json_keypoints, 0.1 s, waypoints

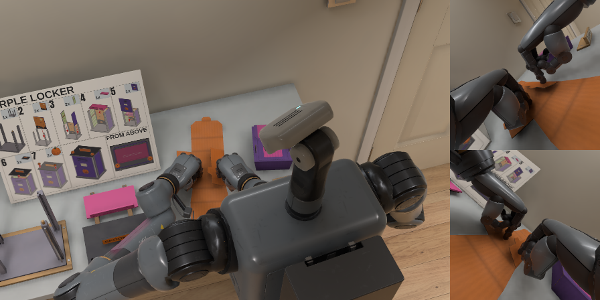R 446 18 26, 45 7 -89, 88 13 45, 0, tips 23 44 81, 23 47 124, 6 44 75, -13 40 67. L 479 81 13, 30 -35 -89, -58 67 -46, 0, tips 23 -44 81, 23 -47 124, 6 -44 75, -13 -41 67. Camera -444 333 1526, 53 -19 -83, -35 -94 0
{"right": {"points": [392.4, 8.8, 132.5, 437.4, 16.2, 21.0, 455.1, 18.9, 30.1], "thumb": [23.2, 43.9, 80.6], "index": [23.5, 47.1, 123.8], "middle": [5.6, 43.8, 75.4], "ring": [-13.1, 40.2, 66.5]}, "left": {"points": [443.5, 122.8, 119.6, 473.7, 87.2, 8.6, 485.3, 73.8, 17.9], "thumb": [23.2, -43.6, 80.6], "index": [23.5, -46.9, 123.7], "middle": [5.6, -43.9, 74.9], "ring": [-13.1, -40.6, 66.7]}}

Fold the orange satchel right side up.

{"right": {"points": [394.8, 14.2, 120.4, 439.8, 22.0, 8.9, 457.4, 24.6, 18.0], "thumb": [23.2, 44.6, 80.6], "index": [23.3, 46.4, 123.8], "middle": [5.6, 43.7, 75.3], "ring": [-13.0, 40.2, 66.4]}, "left": {"points": [442.5, 123.1, 118.7, 472.6, 87.7, 7.6, 484.1, 74.2, 16.8], "thumb": [23.4, -44.6, 80.6], "index": [23.5, -46.1, 123.7], "middle": [5.6, -43.8, 75.1], "ring": [-13.4, -40.6, 66.6]}}
